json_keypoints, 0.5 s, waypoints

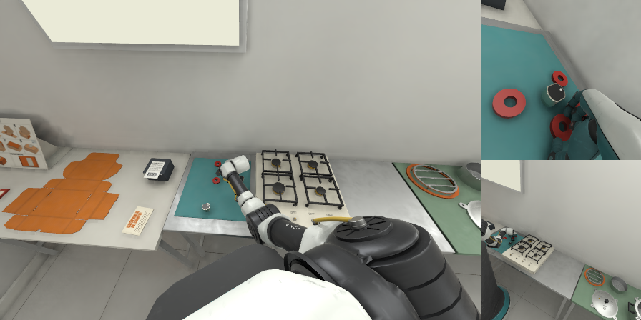R 586 -227 0, 0 -1 -100, 100 0 0, 22, tips 16 21 106, 17 72 107, 6 44 68, -9 40 61, -21 40 55. Base. Head -26 49. Camera 62 -37 760, 59 -29 -75, -44 -90 0
{"arm": {"points": [586.2, -225.2, 120.3, 565.3, -226.6, 0.3, 607.5, -226.6, 0.4], "thumb": [16.3, 20.7, 106.2], "index": [16.7, 72.0, 106.7], "middle": [6.2, 43.7, 68.5], "ring": [-9.5, 40.5, 60.9], "little": [-20.6, 39.5, 54.9]}, "base": [0.0, 0.0, 0.000], "head": [-0.451, 0.851]}

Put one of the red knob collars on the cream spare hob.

{"arm": {"points": [585.2, -225.9, 133.0, 571.5, -227.2, 13.0, 598.9, -227.3, 13.0], "thumb": [16.6, 24.7, 105.5], "index": [16.7, 68.0, 106.8], "middle": [6.2, 43.7, 64.5], "ring": [-10.4, 41.4, 57.0], "little": [-20.9, 40.6, 52.4]}}
